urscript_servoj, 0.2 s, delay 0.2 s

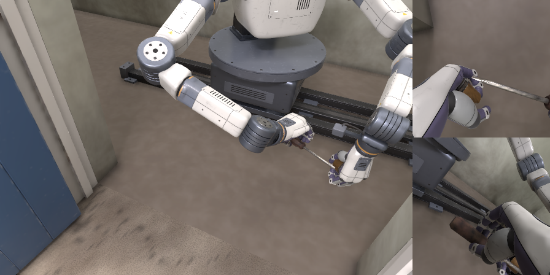R joints 56 48 -81 89 138 -63 -103, 437 -102 164, -11 47 -88, -37 80 48, 19, tips 19 28 125, 20 62 125, 4 61 126, -12 59 121, -28 58 109. L joints 70 5 -92 54 -93 76 -149, 532 -17 110, -69 9 -71, -67 30 68, 11, tips 14 -29 123, 22 -52 99, 3 -58 116, -12 -51 94, -20 -32 80. Torso joints 20. Base. Camera 977 -542 746, -71 22 -67, 29 96 1
servoj([0.9756, 0.8316, -1.4150, 1.5455, 2.4084, -1.0965, -1.7918]) # right
rq_move(206) # right
set_thumb([0.019, 0.028, 0.125]) # right
set_index([0.020, 0.062, 0.125]) # right
set_middle([0.004, 0.061, 0.126]) # right
set_ring([-0.012, 0.059, 0.121]) # right
set_little([-0.028, 0.058, 0.109]) # right
servoj([1.2275, 0.0925, -1.6116, 0.9371, -1.6178, 1.3334, -2.5962]) # left
rq_move(226) # left
set_thumb([0.014, -0.029, 0.123]) # left
set_index([0.022, -0.052, 0.099]) # left
set_middle([0.003, -0.058, 0.116]) # left
set_ring([-0.012, -0.051, 0.094]) # left
set_little([-0.020, -0.032, 0.080]) # left
set_torso([0.020])
set_base([0.000, 0.000, 0.0000])

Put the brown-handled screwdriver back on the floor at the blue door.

servoj([0.9002, 0.8084, -1.3513, 1.4685, 2.5314, -1.1570, -1.8677]) # right
rq_move(246) # right
set_thumb([0.020, 0.055, 0.116]) # right
set_index([0.020, 0.047, 0.120]) # right
set_middle([0.005, 0.052, 0.122]) # right
set_ring([-0.012, 0.057, 0.121]) # right
servoj([1.2278, 0.0935, -1.6119, 0.9394, -1.6188, 1.3324, -2.5949]) # left
rq_move(255) # left
set_thumb([0.012, -0.034, 0.122]) # left
set_index([0.022, -0.052, 0.098]) # left
set_middle([0.003, -0.057, 0.116]) # left
set_ring([-0.011, -0.048, 0.091]) # left
set_little([-0.017, -0.033, 0.081]) # left
set_base([0.000, 0.000, -0.0004])
